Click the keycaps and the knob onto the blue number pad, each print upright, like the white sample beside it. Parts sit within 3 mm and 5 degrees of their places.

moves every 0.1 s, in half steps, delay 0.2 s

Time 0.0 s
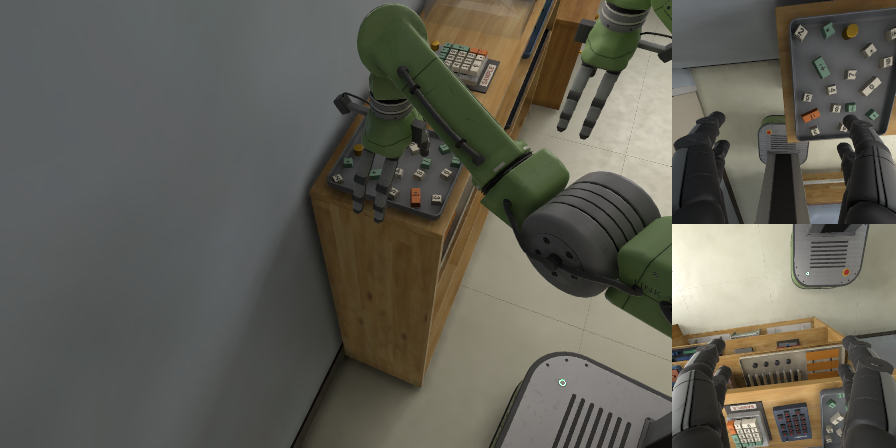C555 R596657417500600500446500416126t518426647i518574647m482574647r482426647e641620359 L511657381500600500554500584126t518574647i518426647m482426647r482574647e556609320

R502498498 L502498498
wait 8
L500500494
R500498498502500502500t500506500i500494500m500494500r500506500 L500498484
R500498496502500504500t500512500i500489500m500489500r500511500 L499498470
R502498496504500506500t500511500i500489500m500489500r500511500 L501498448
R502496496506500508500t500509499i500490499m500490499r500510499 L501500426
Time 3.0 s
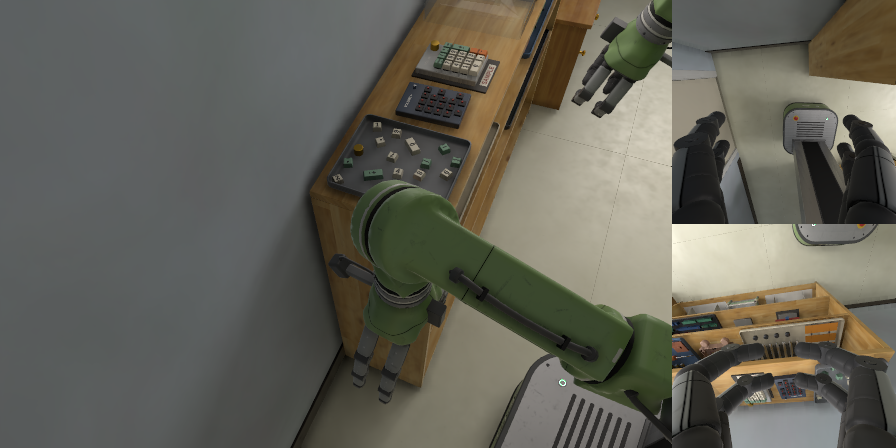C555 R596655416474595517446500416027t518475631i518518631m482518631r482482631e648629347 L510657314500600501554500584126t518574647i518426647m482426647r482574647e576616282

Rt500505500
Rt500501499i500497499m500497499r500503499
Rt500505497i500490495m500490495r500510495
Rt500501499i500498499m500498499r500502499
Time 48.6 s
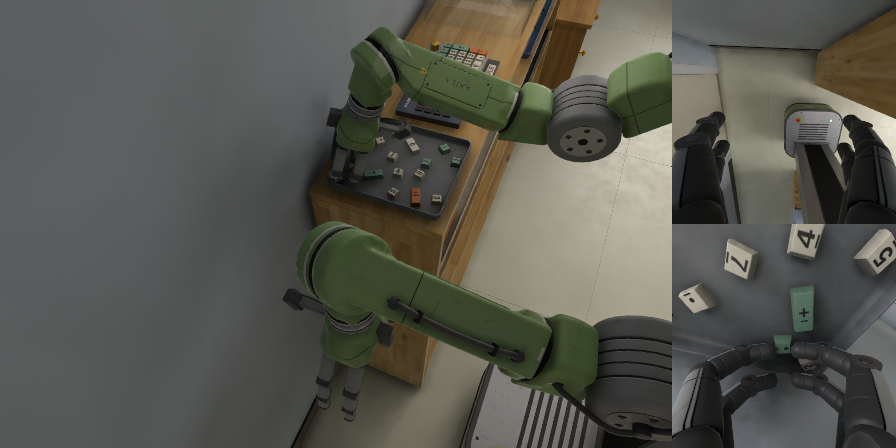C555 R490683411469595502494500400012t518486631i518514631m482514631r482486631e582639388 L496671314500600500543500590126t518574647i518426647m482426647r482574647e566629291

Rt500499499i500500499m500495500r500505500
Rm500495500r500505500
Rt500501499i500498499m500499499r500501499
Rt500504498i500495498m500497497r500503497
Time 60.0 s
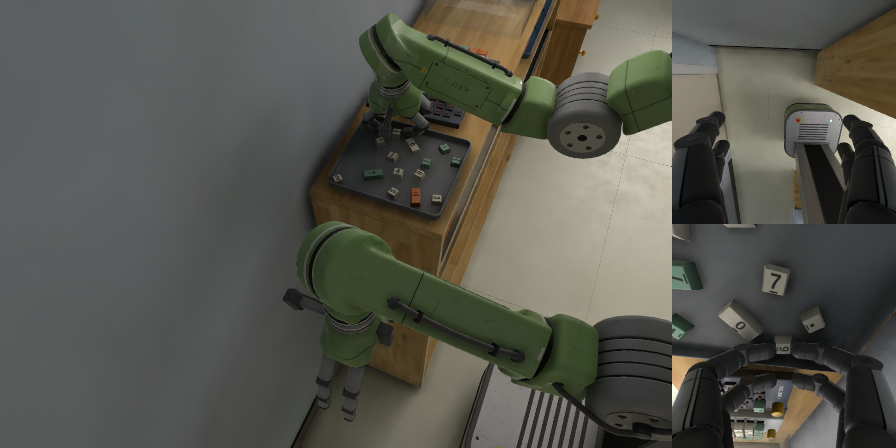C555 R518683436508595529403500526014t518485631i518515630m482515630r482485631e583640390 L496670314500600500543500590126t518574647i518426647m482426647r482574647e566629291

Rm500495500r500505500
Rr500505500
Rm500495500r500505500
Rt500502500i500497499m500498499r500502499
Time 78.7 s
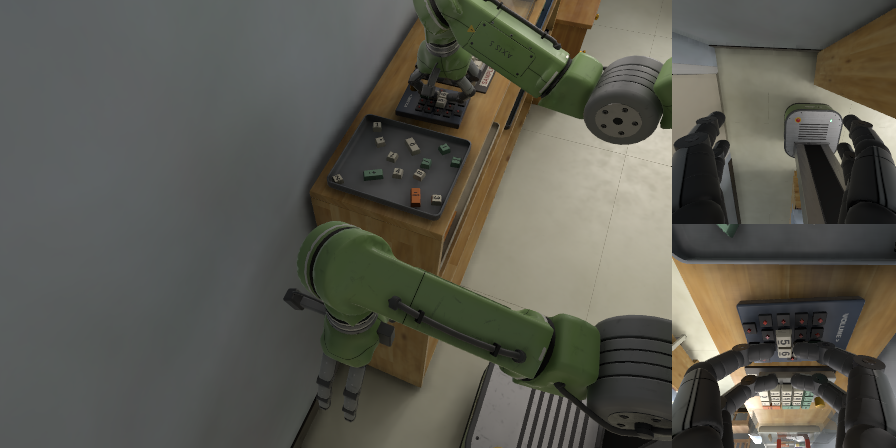C555 R542676450513595528409500541017t518483631i518517630m482515630r482485630e596635392 L496670314500600500543500590126t518574647i518426647m482426647r482574647e566628291

Rt500503500i500498500m500497500r500503500
R504500500t500505500i500495500m500495500r500505500
Rm500495500r500505500
R502502502t500504500i500495500
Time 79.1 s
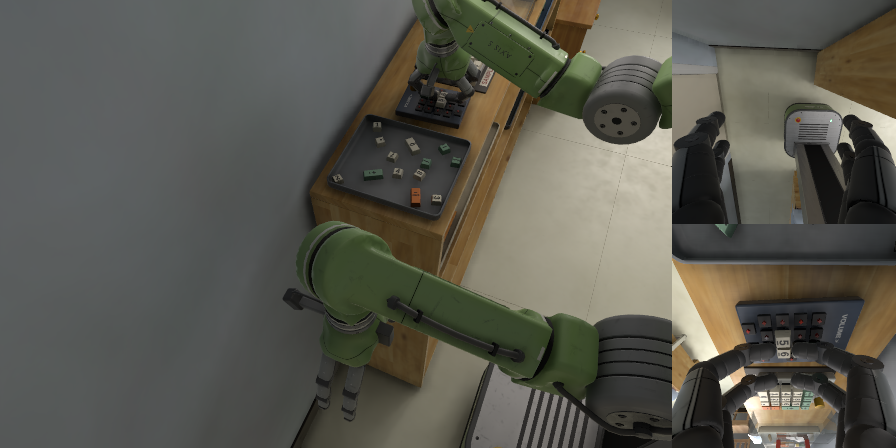C555 R541676450513595528409500541014t518486631i518516630m482514631r482486631e596635392 L496671314500600500543500590126t518574647i518426647m482426647r482574647e566628291

Rt500501499i500498499m500497498r500503498
R502502500t500501500i500498500m500499500r500501500
R502502500t500500499i500498499m500497499r500503499
R504504500t500502499i500495498m500495498r500505498
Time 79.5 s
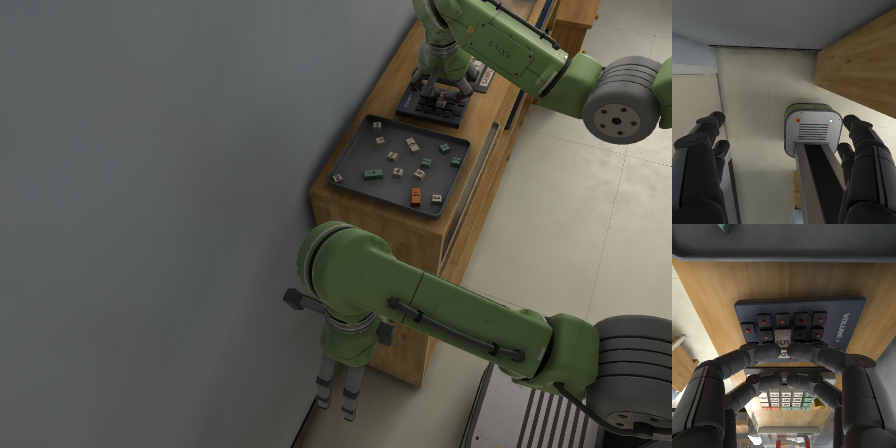C555 R542676450513595528409500541005t518490630i518511630m482509630r482491630e596635392 L496671314500600500543500590126t518574647i518426647m482426647r482574647e566628291

R504508500t500500501i500500501m500501501r500499501
R504514500t500500501
R504522500t500499502m500503501r500497501
R506532500i500503502
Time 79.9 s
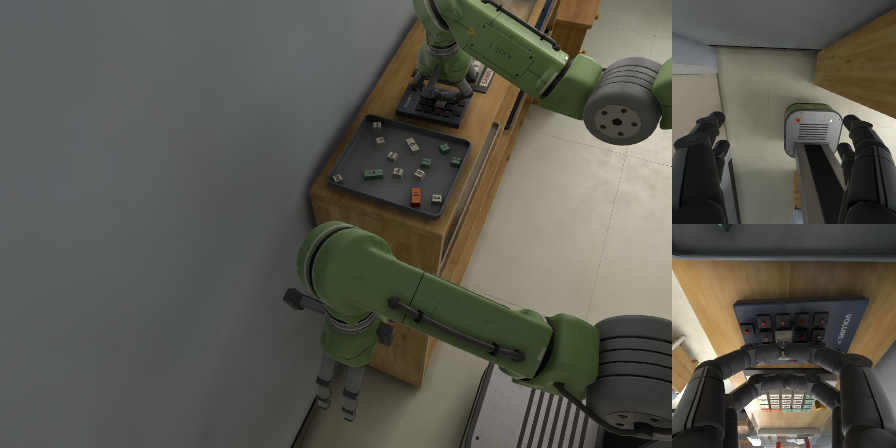C555 R542677451513595528409500541001t518491629i518508629m482508630r482492630e596635392 L496670314500600500543500590126t518574647i518426647m482426647r482574647e566628291

R506540500t500498504i500503503
R506540500t500497504m500499500r500501500
R506536500t500499503i500499502m500496498r500504498
R504526500t500501502i500496501m500493496r500507496
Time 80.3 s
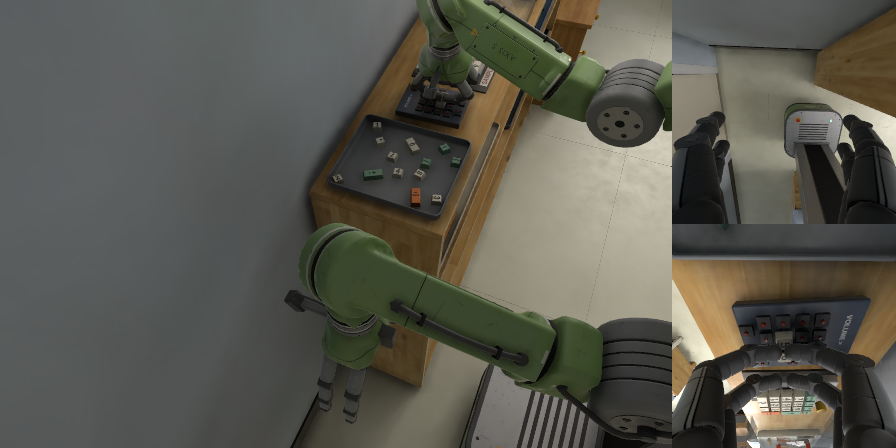C555 R542678451511595528409498541001t518491627i518509627m482510630r482490630e597636392 L496670313500600500543500590126t518574647i518426647m482426647r482574647e566628291

R502514498t500502502i500494501m500493496r500508496
R502500498i500495500
R502488496
R502484498504500498500t500502501i500497500m500496498r500504498
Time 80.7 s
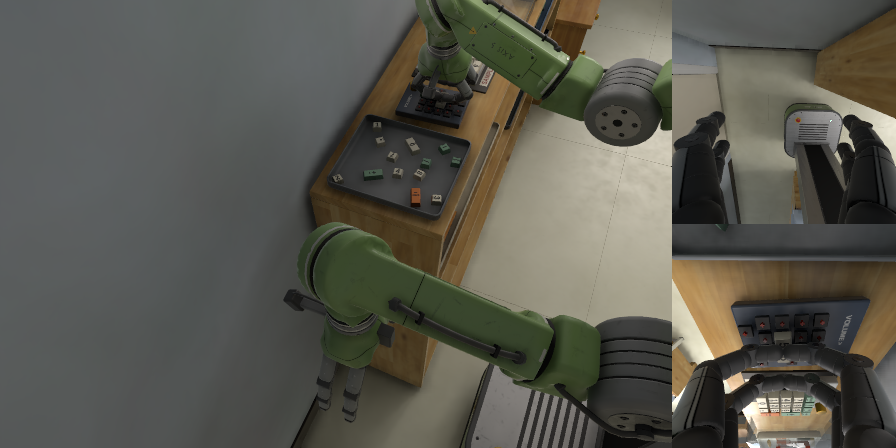C555 R542678451512596527409499541000t518492627i518506627m482506628r482494628e597636392 L496671314500600500543500590126t518574647i518426647m482426647r482574647e566629291

R502484498t500498503i500504503m500504502r500496502
hold
hold
Ri500502501
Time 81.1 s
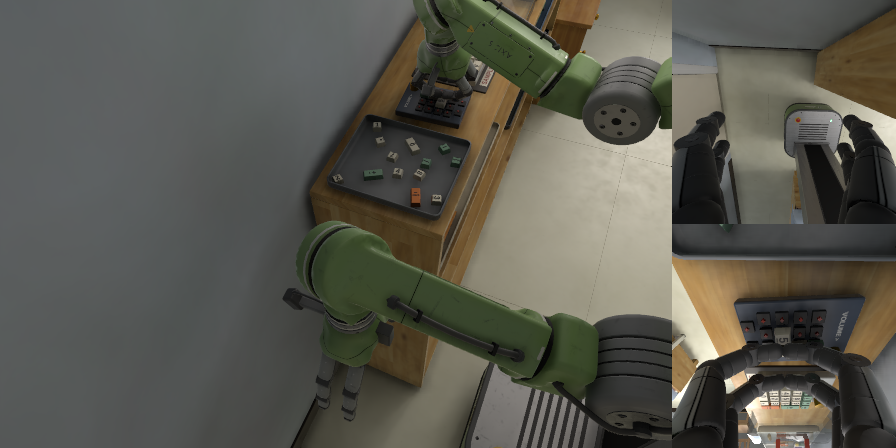C555 R542676450513595528409500541000t518492630i518507629m482508629r482493630e596635392 L496670314500600500543500590126t518574647i518426647m482426647r482574647e566629291

hold
hold
hold
R496496492500492500500t500494500i500505500m500505500r500494500
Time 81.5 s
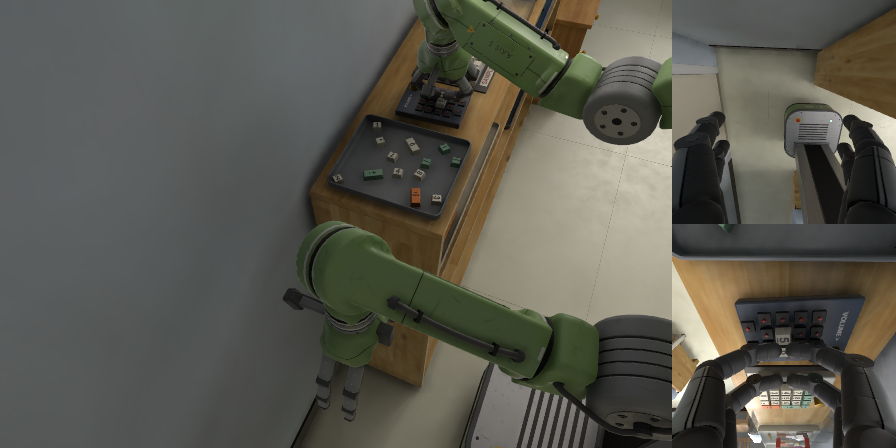C555 R542676450513595529409500541003t518491631i518510630m482510630r482490630e596635392 L496670314500600500543500590126t518574647i518426647m482426647r482574647e566628291

R490496482500480500500t500493500i500506500m500506500r500493500
R477498468500462500500
R469498459500450500500
R463498453500442500500r500499500
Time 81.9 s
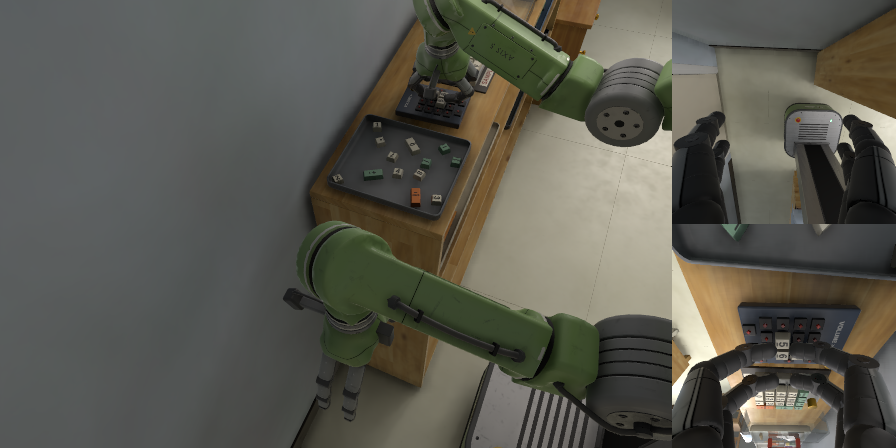C555 R539676447509595530404500527015t518484631i518515630m482515630r482485630e597636390 L496670314500600500543500590126t518574647i518426647m482426647r482574647e566628291

R461498449500438502500
R461500447500436502500
R461500447498436500500
R461500445498436500500
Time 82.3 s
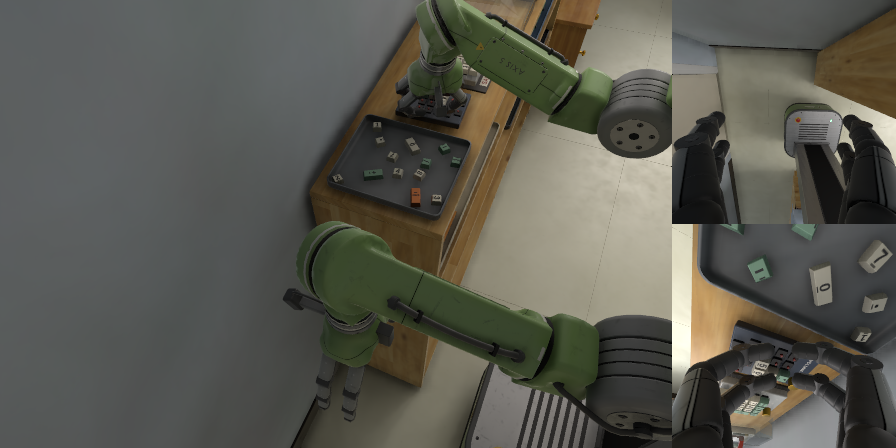C555 R530675437495595531401500483016t518483631i518516630m482516630r482484630e601637385 L496670314500600500543500590126t518574647i518426647m482426647r482574647e566628291

R461498445500436500500
R463498445500436500500
R463498443498436500500
R463500441498438502500
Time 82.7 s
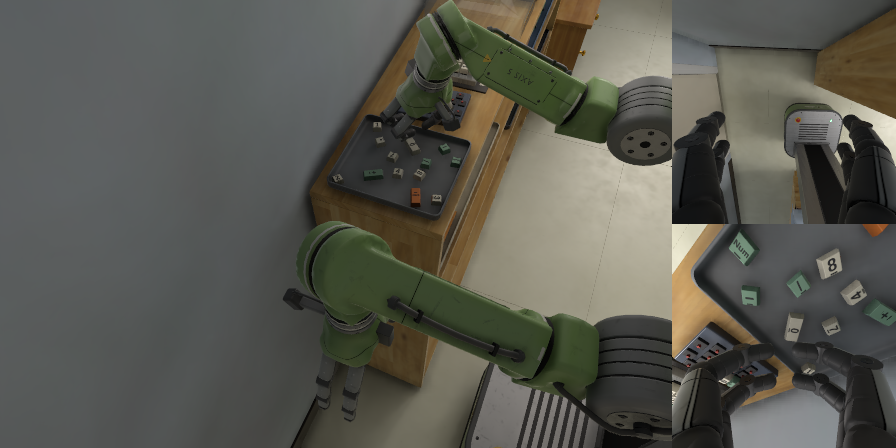C555 R522675426484595526416501445016t518483631i518516630m482516630r482484630e602638384 L496670314500600500543500590126t518574647i518426647m482426647r482574647e566628291

R465502441500438502500
R469512445500442500500
R473520453498448500500
R481518466498464500500
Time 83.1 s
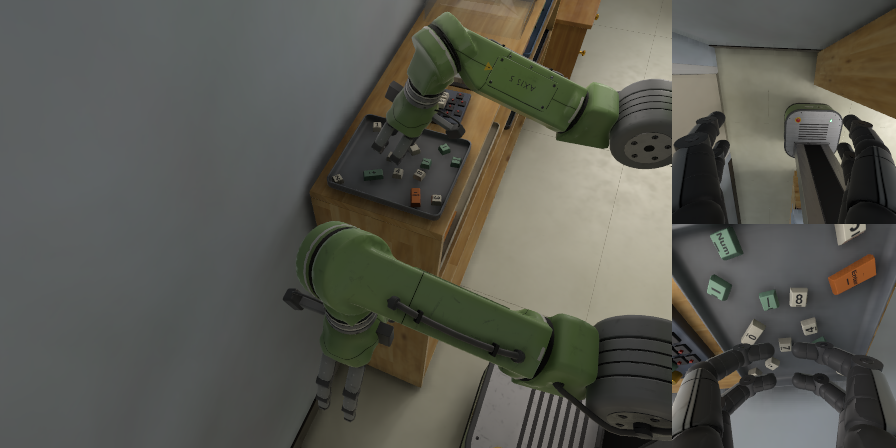C555 R514676414474595516449501414016t518483631i518516630m482516630r482484630e602638382 L496670314500600500543500590126t518574647i518426647m482426647r482574647e566628291

R490512480500478502500
R496506490500490502500
hold
hold
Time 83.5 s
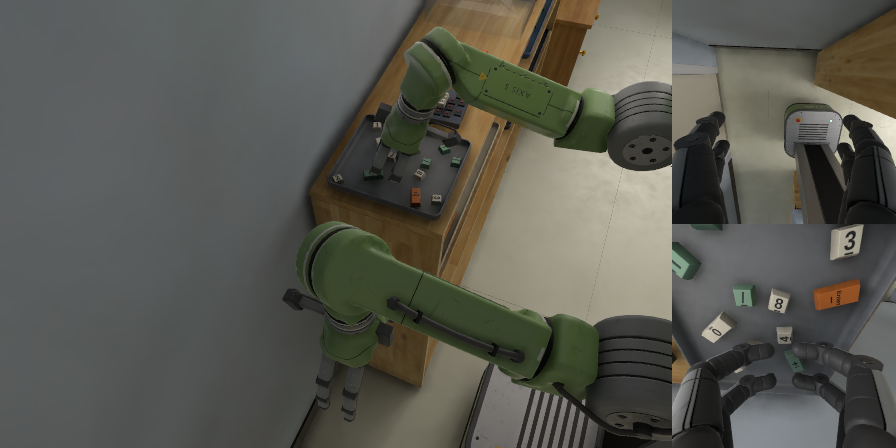C555 R510680407471595509471500404016t518483631i518516630m482516630r482484630e601638382 L496671314500600500543500590126t518574647i518426647m482426647r482574647e566628291

hold
hold
R502500498
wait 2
R502498500
hold
R502500500
R502510500500498500500
R504520500
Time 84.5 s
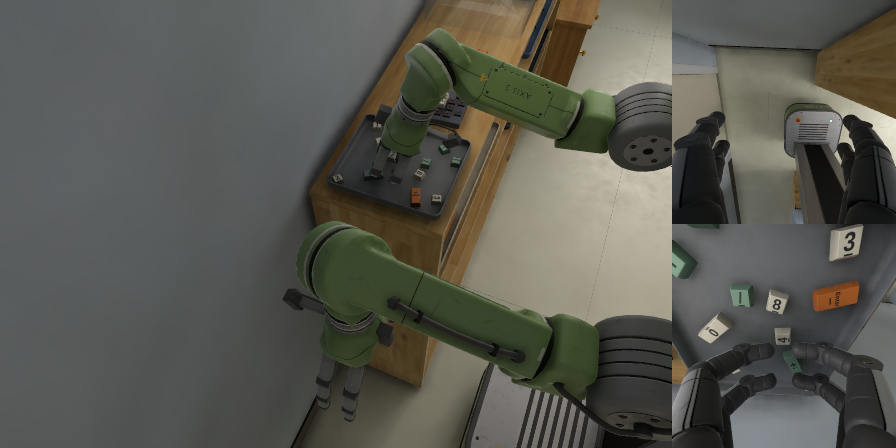C555 R510680407470595509471500404016t518483631i518516630m482516630r482484630e601639382 L496670314500600500543500590126t518574647i518426647m482426647r482574647e566628291

R504518500
R502510500
R502502500
hold
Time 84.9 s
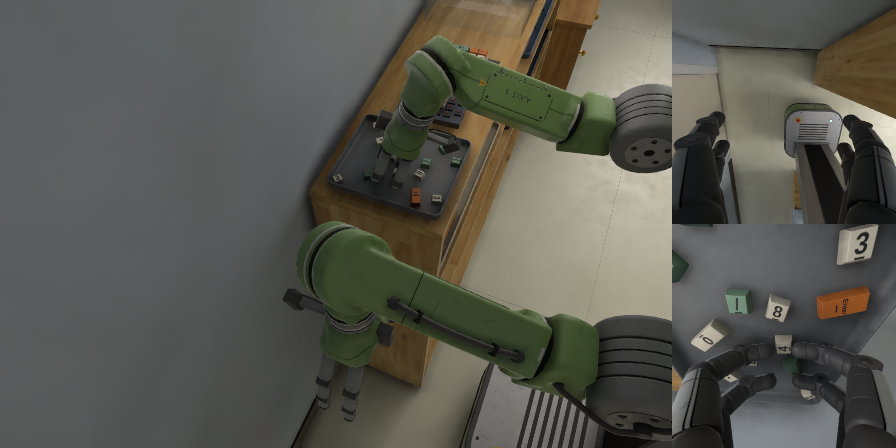C555 R510683407471595509472500404016t518483631i518516630m482516630r482484630e602639381 L496670314500600500543500590126t518574647i518426647m482426647r482574647e566628291

hold
Rt500506500i500495500m500495500r500505500
hold
Ri500495500m500495500r500505500
Rt500499499i500500499m500495500r500505500
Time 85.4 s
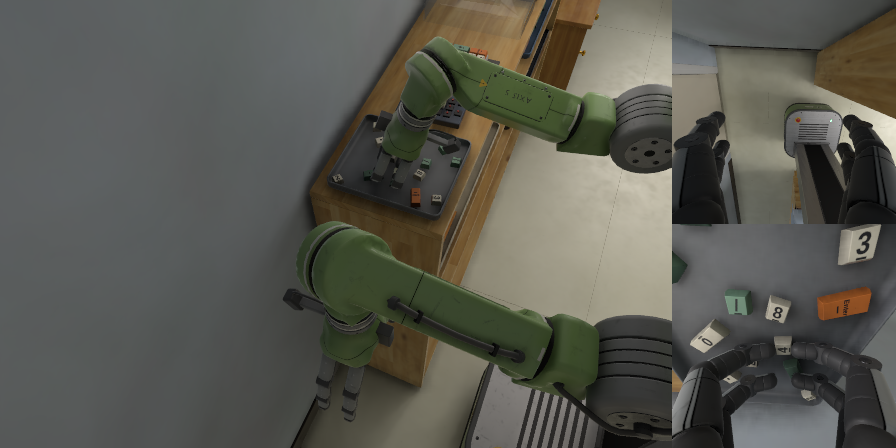C555 R510683407470595509472500404012t518486632i518515631m482513631r482487631e602639381 L496670314500600500543500590126t518574647i518426647m482426647r482574647e566628291

Rm500495500r500505500
Rm500495500r500505500
Rm500495500r500505500
Rt500503498i500496498m500498498r500502498
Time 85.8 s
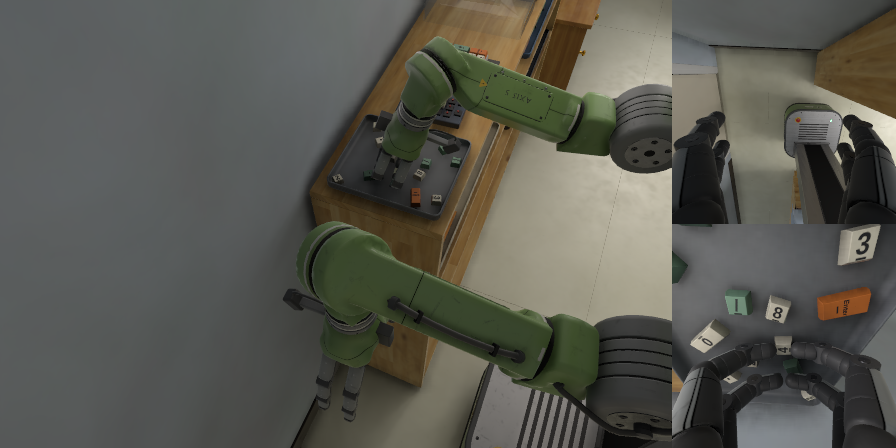C555 R510683407471595509472500404013t518485631i518515631m482507631r482492631e602639381 L496671314500600500543500590126t518574647i518426647m482426647r482574647e566628291

hold
Rt500504499i500495499m500497498r500503498
hold
R502494498i500495498
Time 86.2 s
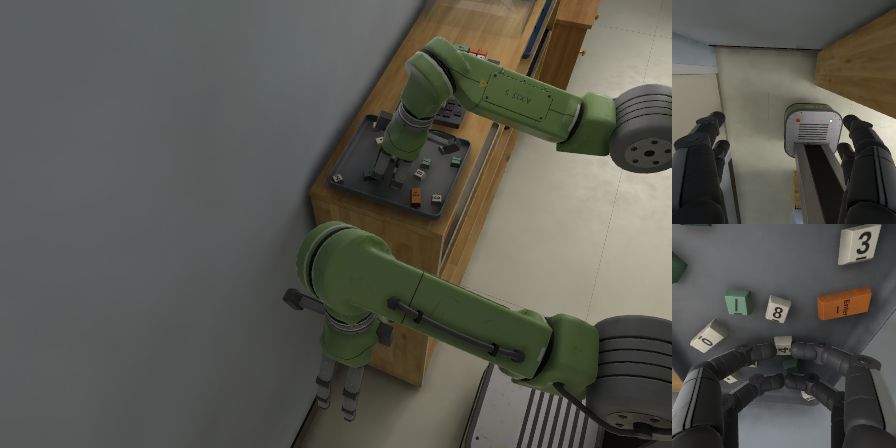C555 R510683407471595509472500404012t518486630i518514630m482507630r482493630e602639381 L496670314500600500543500590126t518574647i518426647m482426647r482574647e566628291

R502492498
R500494500
hold
hold
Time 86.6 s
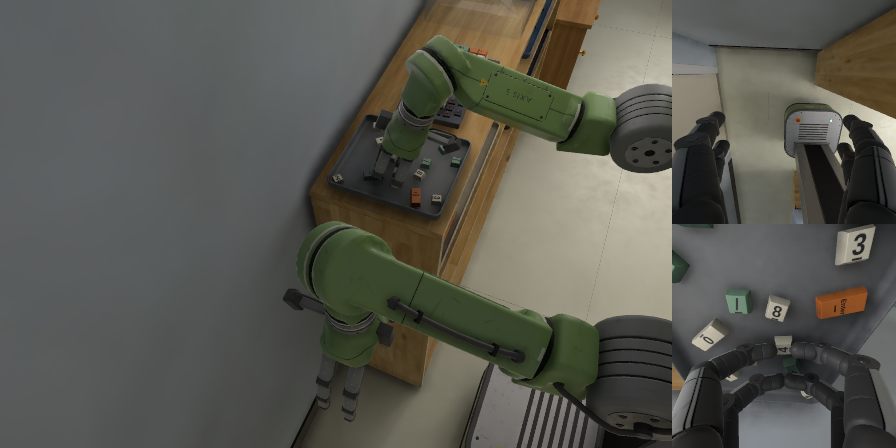C555 R510682407470595509472500404012t518486631i518514631m482506630r482493630e602639381 L496671314500600500543500590126t518574647i518426647m482426647r482574647e566628291

Rm500498499r500502499
R502494498500494500500e500492500
R502486498500486500500e500488502 Le500500500
R502478496500474500500
R502468494498458500500
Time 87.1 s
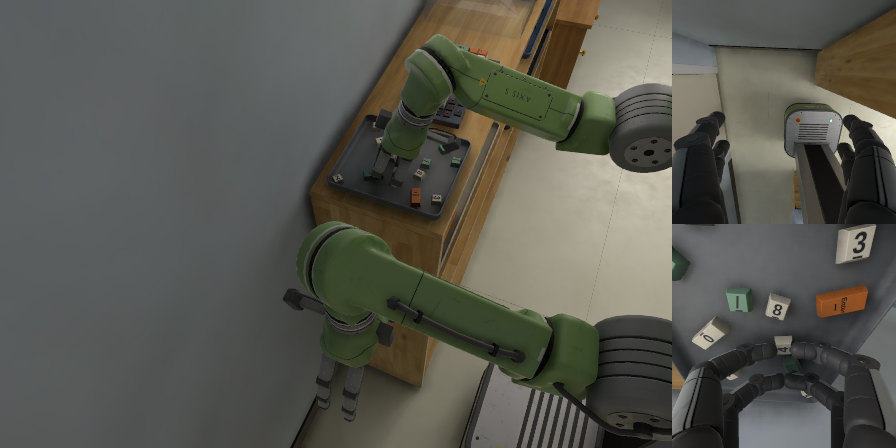C555 R510682407470595508474500404012t518486631i518514631m482506630r482493630e601639381 L496671314500600500543500590126t518574647i518426647m482426647r482574647e566628291

R504466498500446502500
R512474508500440500500
R526486525500438500500
R539494547500438500500
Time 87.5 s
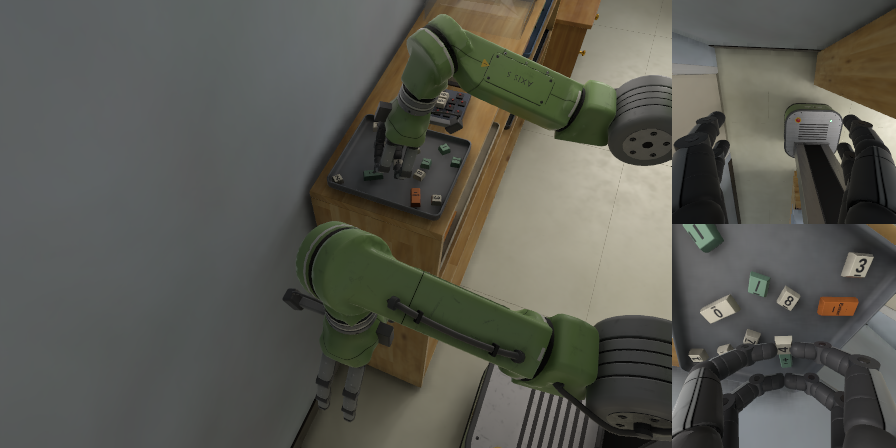C555 R510676406469595499501500400012t518486631i518514631m482506630r482493630e601636383 L496670314500600500543500590126t518574647i518426647m482426647r482574647e566628291

R549500561500438500500
R553500567500438500500m500498498r500502498
R555498569500436500500
R557498571500436500500
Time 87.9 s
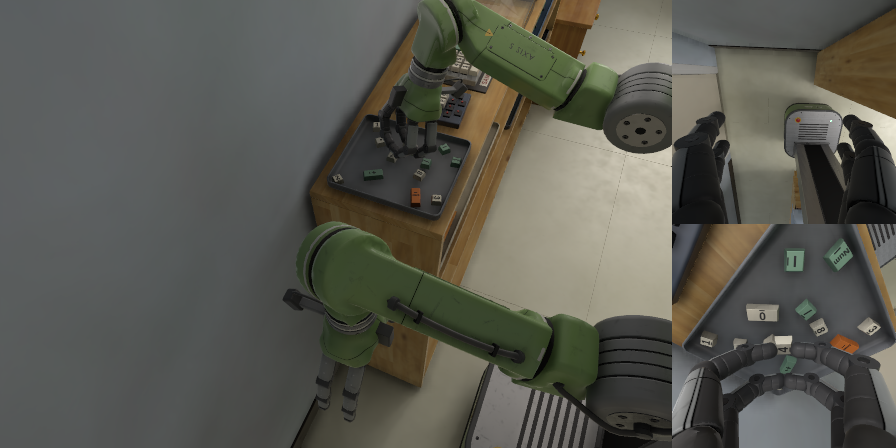C555 R519675416473595484549500413012t518486631i518514631m482506630r482493630e600633389 L496670314500600500543500590126t518574647i518426647m482426647r482574647e566628291

R555498567500440500500
R551496561500446500500
R541496549502456500500
R527496531502470500500
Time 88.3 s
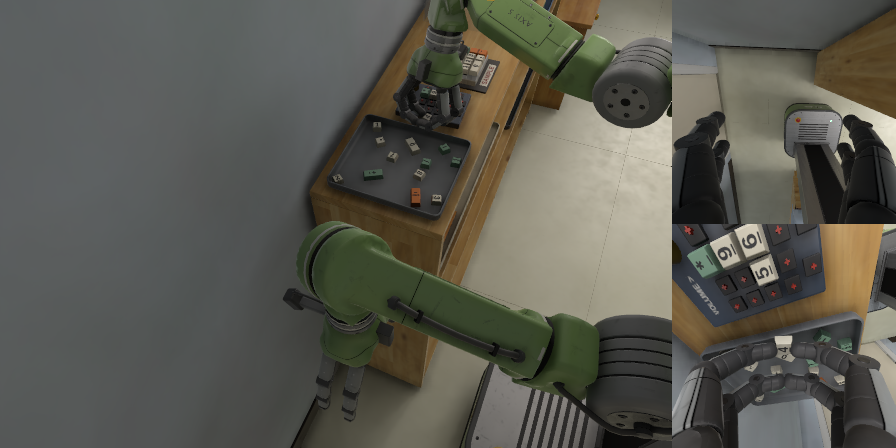C555 R531675430482595473582499442012t518486631i518514631m482506630r482493630e598627397 L496670314500600500543500590126t518574647i518426647m482426647r482574647e566628291

R514496516502484498500
R506498506502492498500
hold
hold
